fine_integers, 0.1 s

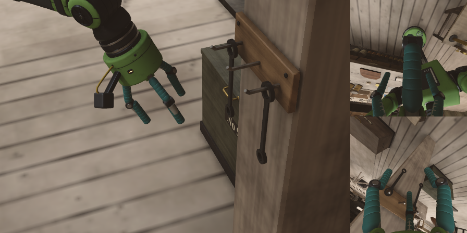R 298 -550 1375, 15 -42 -89, -38 81 -45, 78. L 348 -25 1429, 0 0 -100, 0 -100 0, 102. Camera -316 -883 1940, 68 36 -64, 43 -90 -4
29801,-54951,137547,-6411,29315,-7015,7789,34840,-2550,142919,-31408,-12,1,10200

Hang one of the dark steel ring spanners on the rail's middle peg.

31252,-54889,136847,-7139,28818,-7886,7791,34875,-2536,142900,-31416,-12,6,10200
